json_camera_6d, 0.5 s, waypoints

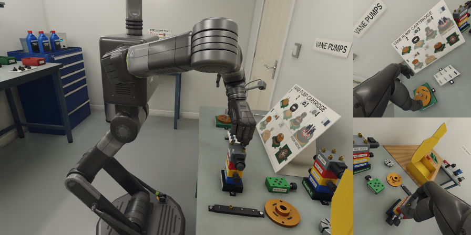R 221 79 711, -4 91 41, 17 41 -90, 7, tips 15 31 124, 15 62 126, 6 43 72, -10 40 65, -21 39 60. L 254 -163 1064, -4 91 41, -99 -8 9, 72, tips 15 -3 125, 23 -90 126, 6 -91 126, -10 -40 66, -22 -39 59. Base. Camera 530, 4 -91 -41
{"right": {"position": [0.221, 0.079, 0.711], "rotation": [0.984, -0.033, 0.173, 0.171, 0.410, -0.896], "gripper": 0.007, "thumb": [0.015, 0.031, 0.124], "index": [0.015, 0.062, 0.126], "middle": [0.006, 0.043, 0.072], "ring": [-0.010, 0.040, 0.065], "little": [-0.021, 0.039, 0.060]}, "left": {"position": [0.254, -0.163, 1.064], "rotation": [-0.109, 0.407, -0.907, -0.993, -0.077, 0.085], "gripper": 0.072, "thumb": [0.015, -0.003, 0.125], "index": [0.023, -0.090, 0.126], "middle": [0.006, -0.091, 0.126], "ring": [-0.010, -0.040, 0.066], "little": [-0.022, -0.039, 0.059]}, "base": [0.000, 0.000, 0.000]}

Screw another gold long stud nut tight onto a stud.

{"right": {"position": [0.220, 0.079, 0.710], "rotation": [0.216, -0.390, 0.895, 0.976, 0.123, -0.182], "gripper": 0.007, "thumb": [0.015, 0.031, 0.124], "index": [0.015, 0.062, 0.126], "middle": [0.006, 0.043, 0.074], "ring": [-0.010, 0.040, 0.066], "little": [-0.021, 0.039, 0.060]}, "left": {"position": [0.254, -0.163, 1.063], "rotation": [-0.109, 0.408, -0.906, -0.993, -0.076, 0.085], "gripper": 0.073, "thumb": [0.015, -0.002, 0.125], "index": [0.023, -0.091, 0.126], "middle": [0.006, -0.091, 0.126], "ring": [-0.010, -0.040, 0.066], "little": [-0.021, -0.039, 0.059]}, "base": [0.000, 0.000, 0.000]}
